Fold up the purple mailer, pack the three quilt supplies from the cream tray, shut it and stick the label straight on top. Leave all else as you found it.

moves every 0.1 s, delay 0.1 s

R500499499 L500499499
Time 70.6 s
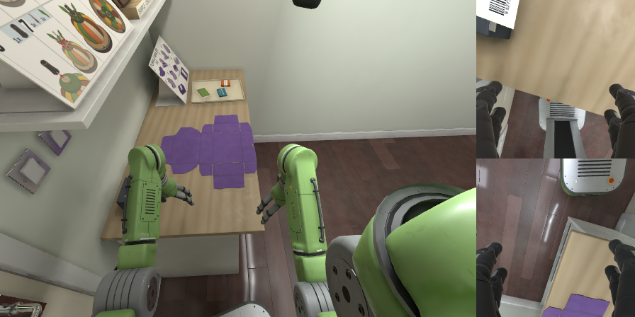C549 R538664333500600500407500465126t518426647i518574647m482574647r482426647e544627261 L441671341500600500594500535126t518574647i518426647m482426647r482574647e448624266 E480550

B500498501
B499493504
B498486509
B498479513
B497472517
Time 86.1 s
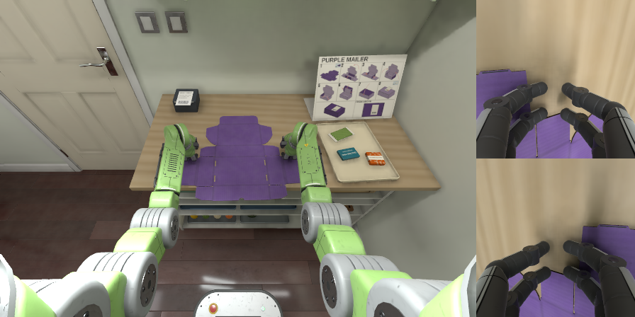C553 R557684403499588547502547412014t518486647i518516647m482516647r482486647e554625297 L450684401499588547499453588015t518515647i518483647m482483647r482514647e452629295 E500553

Ri500502501m500502502 Lm500499501
Lm500497502
Ri500504502 Li500498501
Lm500496502
Rm500505502 Li500497501m500495502
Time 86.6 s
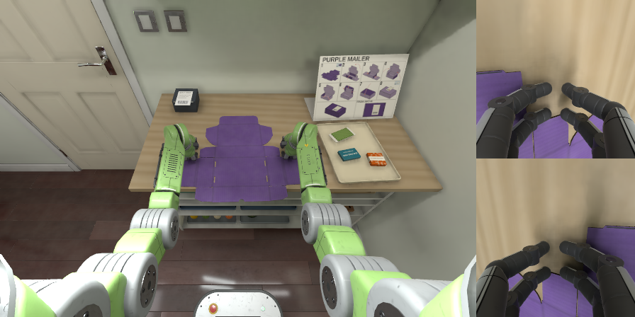C553 R557684403499588547502547412011t518486647i518513646m482513646r482486647e554625296 L450684400499588547499453588011t518514647i518487646m482487646r482514647e452629294 E500553

R500499499i500505502 L500499499
R500497499m500505502 L500497498i500497501
R500497499500499500500m500505501 L500496497500499500500i500497501m500495501
R499499499 L500498496i500499500
R499501498 L500500496i500501499
R500503498i500502500m500502500 L500503497
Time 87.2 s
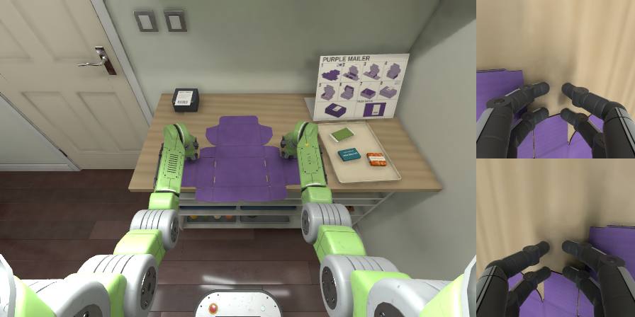C553 R557684402499588547502547412014t518486647i518516647m482516647r482486647e554625295 L450684399499588547498453588014t518514647i518484647m482484647r482514647e452629292 E500553

R500504498i500502500m500501500 L500504498i500501500m500499500
R500504499 L500504499500499500500
hold
hold
R500503495 L500502496i500498501
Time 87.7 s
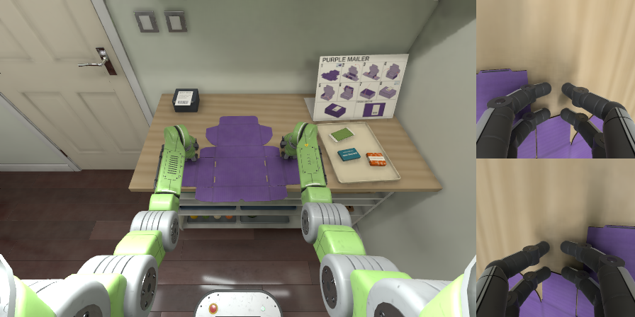C553 R556684403499588547502547412012t518486647i518514646m482514646r482486647e554625296 L450684399498588547497453588011t518514647i518487646m482486646r482514647e452629293 E500553

R500503490m500503502 L500502491m500496502
R501502483 L501502485500501500500
R501501477i500505502 L501501481i500497501
R501501474500501500500 L501501479500501500500i500496501
R501502476500502500500i500505502m500505502 L501501481500501500500m500494502
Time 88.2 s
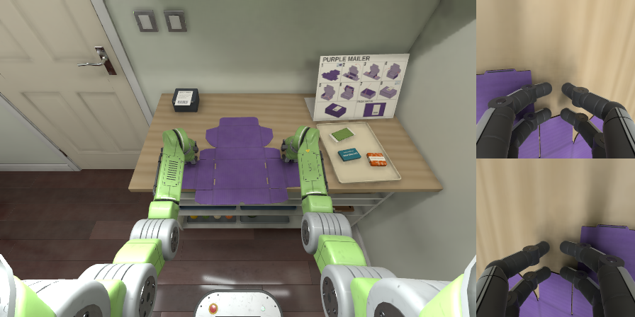C553 R557684396498588547502547412012t518486647i518513646m482513646r482486647e554629289 L450684394499588547498453588011t518514647i518487646m482487646r482514647e452632287 E500553

R501502481 L501502485500502500500
R501502486499501500500m500505501 L501502489i500497501
R501502492
R500498497t500498500i500507501m500508501r500498500 L501500497499499500500t500503500i500494501m500492502r500503500
R500480500t500492500i500514501m500514501r500492500 L504487498499497499500t500508500i500487500m500485501r500508500
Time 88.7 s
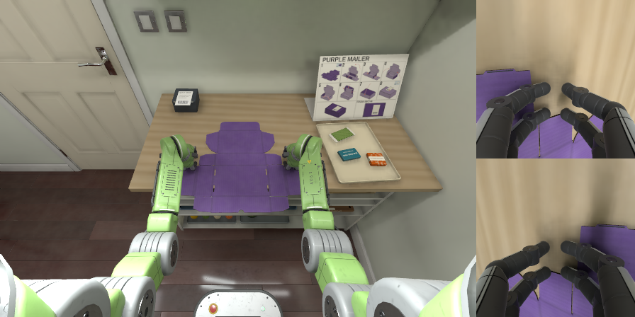C553 R557684389500588547500547412012t518486647i518514647m482514647r482486647e553632282 L451684388500588547500453588013t518514647i518486647m482486647r482514647e452635281 E500553

R501460502500501500500t500487500i500520500m500520500r500487500 L510475497498493498500t500511500i500483500m500480500r500511500
R504455505500506502500t500484500i500516499m500516499r500483500 L520477493496486497500i500491500m500490499
R507464508498512505500t500483500i500513499m500513499r500482500 L529488487495479495500i500498500m500499499
R511475511497519508500t500483500i500513500m500513500r500481500 L533496483494475494500i500502500m500504500
R514484513496525510500t500482500i500515500m500515500r500481500 L535499482493474493500m500504500
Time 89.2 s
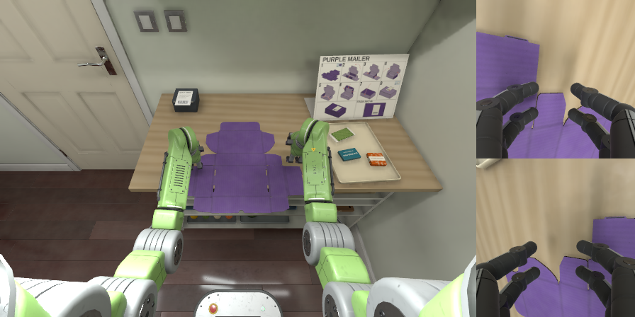C553 R559668391501589546491546412052t518467647i518535647m482536647r482468647e554628286 L459676384495591542479458588038t518526647i518472647m482470647r482525647e456634282 E500553

R514488514496527510500t500482500i500517500m500517500r500481500 L535500483493474493500
R514489514496528510500t500482499i500518499m500518499r500482499 L535500482493474493500i500501500
R515488513497528510500t500482499i500518499m500518499r500482499 L534499481493474494500
R515488513497527510500t500483500i500518500m500518500r500482500 L534499481493474494500
R515488513496527510500t500487500i500513500m500513500r500486500 L535499482493474493500
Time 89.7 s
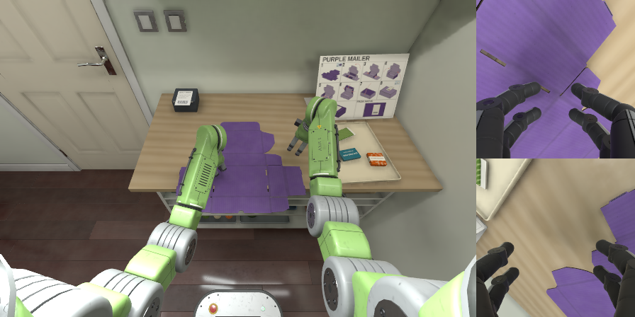C553 R567661398505592538441533427106t518438646i518561647m482561647r482440647e557619298 L477676374489596527434473570036t518526647i518474647m482474647r482526647e464631284 E500553

R515488513496527510500r500493500 L534500482493474493500
R515488513497527510500t500498500 L533500482493474493500
R514488513497527510500 L533499482493474493500
R514488513497527510500t500501500 L534499481493474492500
R514488512497527510500 L532500481493475493500
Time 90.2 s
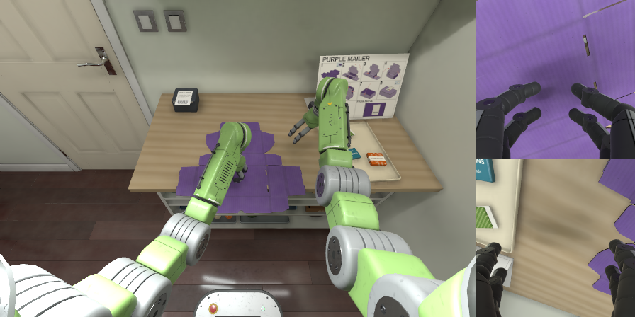C553 R575656406503596529407514465126t518425647i518574647m482574647r482426647e561606311 L496676364492599510406490531036t518526647i518474647m482474647r482526647e471628288 E500553

R511490509498522508500 L525499485495480494500
R508492506499515506500 L518499489496486496500
R503495502499508503500 L509499494498493497500
hold
L498499499500500500500
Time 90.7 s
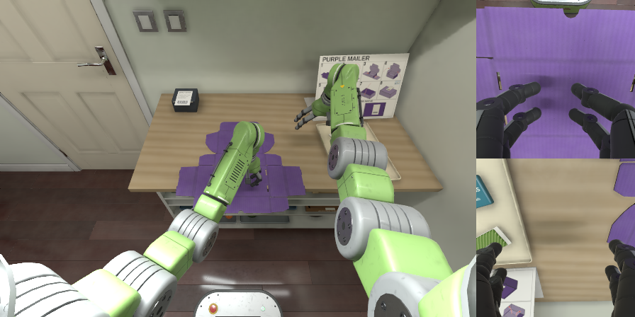C553 R580652411500597524400500500126t518426646i518574647m482574647r482426647e566593319 L509677357500600500400500500036t518526647i518474647m482474647r482526647e475627289 E500553

hold
hold
hold
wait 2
R498498498
hold
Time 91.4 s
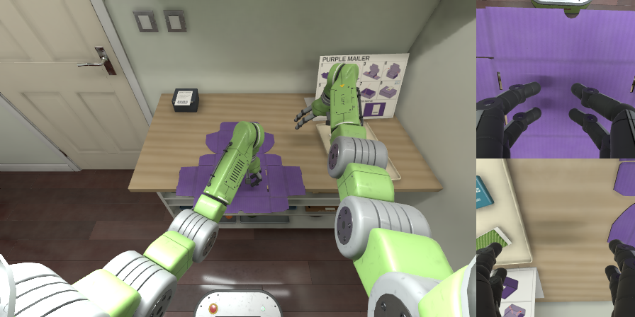C553 R580652411500597524400500500126t518426646i518574647m482574647r482426647e566593319 L509677357500600500400500500036t518526647i518474647m482474647r482526647e475627289 E500553

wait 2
Rt500498499i500502499m500502499r500499499
Rt500491495i500509495m500509495r500491495
Rt500482488i500519489m500519489r500481489
Rt500478484i500524485m500524485r500476485
Rt500482486i500520486m500520486r500480486
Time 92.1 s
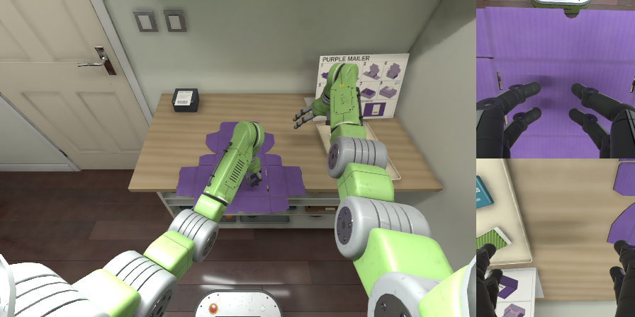C553 R580652411500597524400500500126t518417641i518582642m482582642r482417642e566593319 L509677357500600500400500500036t518526647i518474647m482474647r482526647e475627289 E500553

hold
hold
hold
hold
R500499497 L499507499
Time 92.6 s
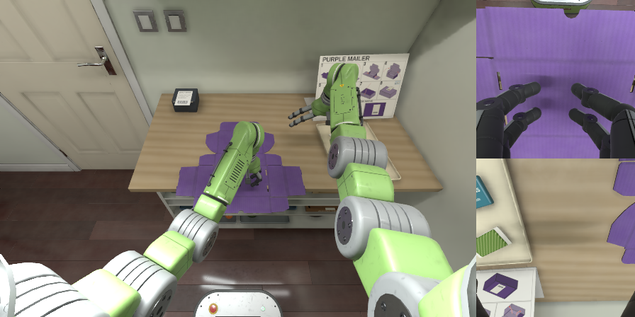C553 R580652411500597524400500500126t518399627i518601629m482602629r482398629e566593319 L509677357500600500400500500036t518526647i518474647m482474647r482526647e475627289 E500553

R502498497 L500515499
L501519498
L501517498
L500514498
L500510499502499499500
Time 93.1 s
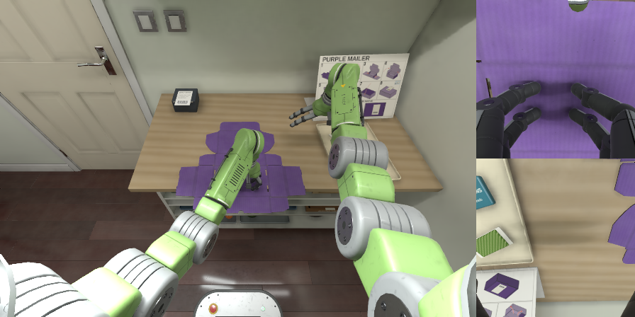C553 R581652411500597524400500499126t518399627i518601629m482602629r482398629e566593319 L510685357500600500400500500036t518526647i518474647m482475647r482526647e475628288 E500553

L498509497507499500500
L498508496513500500500
R499501501 L498508495516500500500i500498501
L498508495517500501500m500498500
L498508496517500501500t500499501
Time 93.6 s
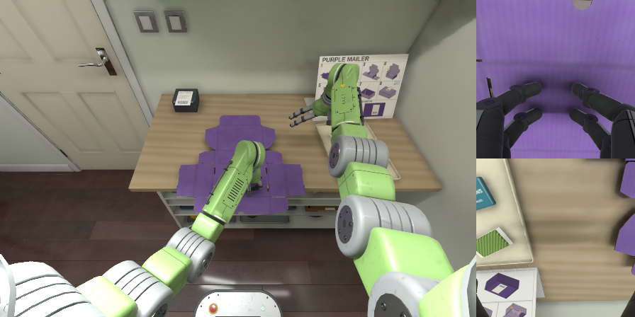C553 R581651412500597524400500500126t518399627i518601629m482602629r482398629e566593321 L510684358500598520400500499035t519527646i518475646m482475646r482526646e473634281 E500553

L497508496517500500500i500497502
L497509497517500500500
L498509497517500500500i500497502m500498501
L498509498517500500500
L498509499517500500500
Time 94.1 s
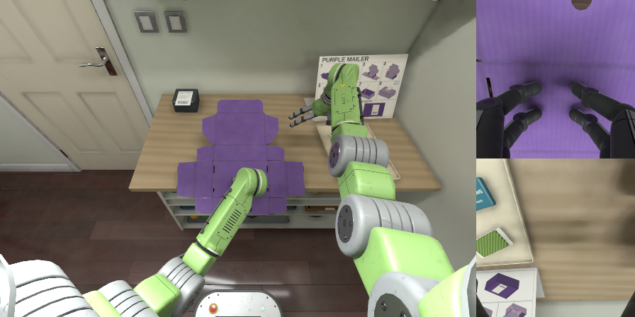C553 R581651412500597524400500500126t518399627i518601629m482602629r482398629e566592321 L510684357499587550400500499035t519526647i518475646m482475646r482526646e467642266 E500553

L498509499517500500500i500496502
L498509500517500500500m500497501
L498509501514500501500
R497500501 L498508502510500501500
R484501501 Li500495502
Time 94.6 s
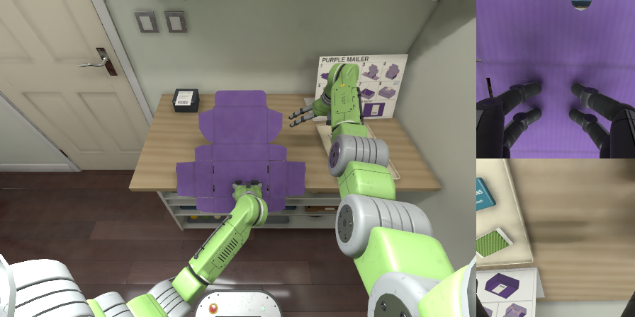C552 R581651412500597524400500500126t518399627i518601629m482602629r482398629e566592322 L510684355499569572400500499035t519526647i518475646m482475646r482526647e460645254 E500553

R469501501 L498507504502500500500t499499500
R462501501
R461501501
R462500501 Lm500497501
R464501501 Li500494502
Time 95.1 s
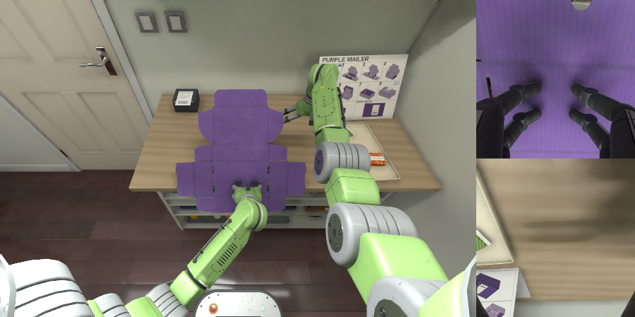C552 R564651412500597524400501500126t518399627i518601629m482602629r482398629e559596320 L510684355500567574400501499035t518526647i518475646m482474646r482525646e459646252 E500553

R471501501 Li500494503
R479501500 L499506505499500501500
R488500500 L499506506494500501500r500501501
R496501501498500500500i500502499 L498505508489500501500t500501501m500496502
R499501502497500500500 L498505509486500501500
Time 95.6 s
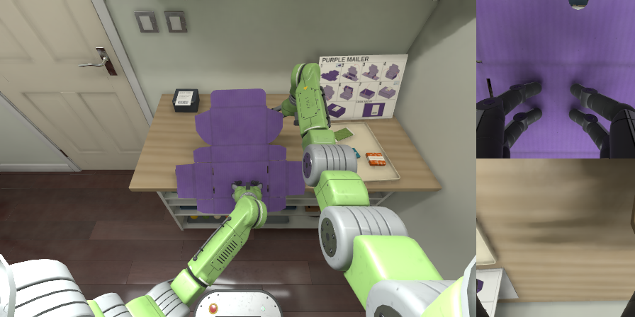C552 R552651411500597524400500499126t518399627i518602629m482602629r482398629e552597320 L510684355500571570400501499034t518525647i518475647m482475646r482526646e459646253 E500553

R499501502i500501499 L499506508486500501500t501501500
R500504501498500500500 L499507508486500501500i500493502
R500507501 L498507508485500501500m500495502r500501501
R500508501499500500500 L498508508485500501500
R500509500 L498508507485500501500
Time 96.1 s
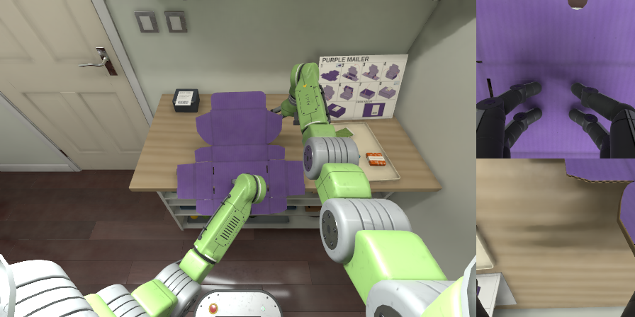C552 R552654411500598520400500500126t518399627i518603628m482602629r482398629e552594322 L510684356501587550400501500035t519526647i518475647m482475646r482526646e465643262 E500553

R500510499499500500500 L499508507485499501500m500495502
R499511499 L499509506485499501500
R499511499499500499500 L498509505486500501500i500492502m500494502
R500511498 L498510505486500501500
R500511497499500500500 L498510505485500501500r500501502
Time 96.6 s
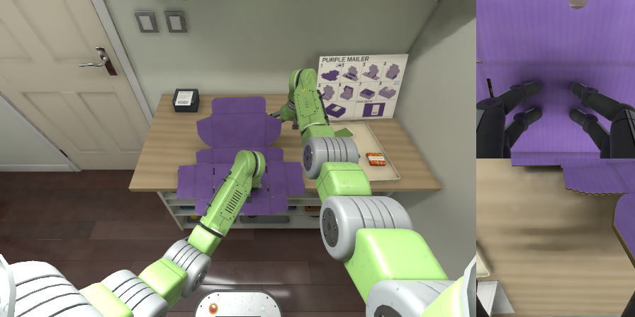C553 R552659410500598518400500500126t518399627i518603628m482602629r482398629e552594323 L510684357501597526400501500035t519526647i518475647m482475646r482526646e471637275 E500553

R500512496499500500500 L498510504485500501500t499500500m500493502
R500512495 L498510503485500501500
R499511493498500500500 L499510502486500501500i500492501
R499504484496500500500 L499510501491500501500i500492501
R500497475494500499500 Lr500502501
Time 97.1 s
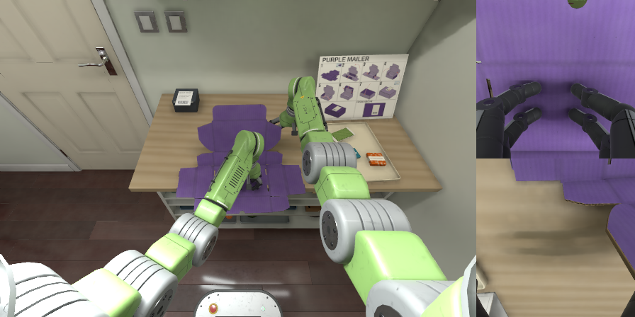C553 R552665406499599514400499500126t518399627i518603628m482602629r482398629e552597321 L510685358500600501400500499036t518526647i518474647m482474647r482525647e475629288 E500553

R500496469493500499500 Lt501500500
R500498469492499500500 Lm500494501r500503501
R500502469492499500500i500500499
R500504470494500500500i500500499 Li500494502
R500506475496500500500i500501499 Li500495502
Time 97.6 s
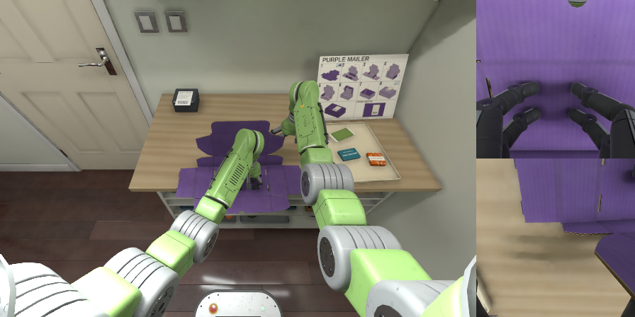C553 R553664390500600503400500499126t518399627i518601630m482602629r482398629e552606313 L510685359500600501400500499037t519526647i518472646m482474647r482525647e475628290 E500553

R500506482
R500504490i500503498 Lr500504501
Ri500503498 Li500496502
Ri500503498
R499501502i500503498 Lt499500500
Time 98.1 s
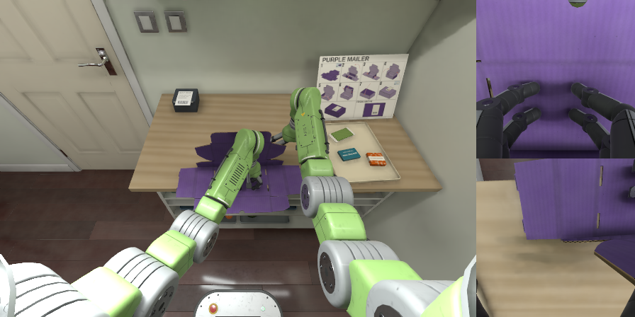C553 R553665384499600500400499501126t518399627i518601629m482602629r482398629e552611307 L510685359500600500400500499037t519526647i518473646m482473647r482526646e475628290 E500553

R499498516501498499500i500503497 Li500496502
R499494532504499499500
R500496541506499500500
R501502542508500500500 Li500496502
R502510536510504499500i500501499 Lm500496502
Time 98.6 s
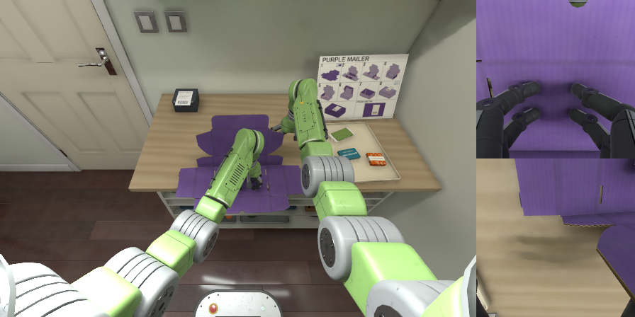C553 R553664398500600505400500500126t518399627i518603628m482602629r482398629e552603316 L510685359500600500400500499037t518526647i518473647m482473647r482526646e476628290 E500553

R503517528510509499500i500501499
R503518516508513500500
R502515506505515500500i500499500 Lt501500500i500496502m500496501
R501511501503513499500
R500507499502510499500 L497507497500500501500m500497501
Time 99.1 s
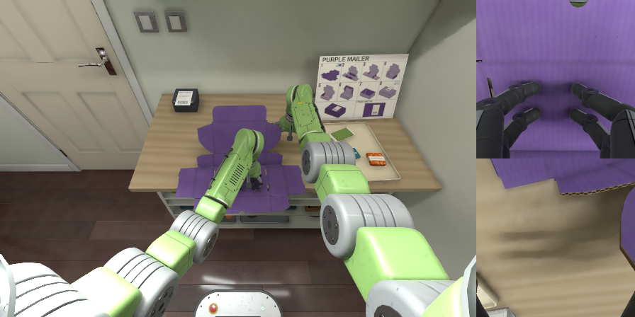C553 R554672407503599516402500520126t518399627i518601630m482602629r482398629e552597321 L510685358501600500400501499036t518526647i518474647m482473647r482526647e475628290 E500553

R500504498501506500500 L497497498504500501500i500496502
Ri500503498 L498486498509500501500
L499484500517500501500i500499500m500499500r500500501
L499490500523499501500i500503498m500502499r500498499
L499496500526500501500m500503499
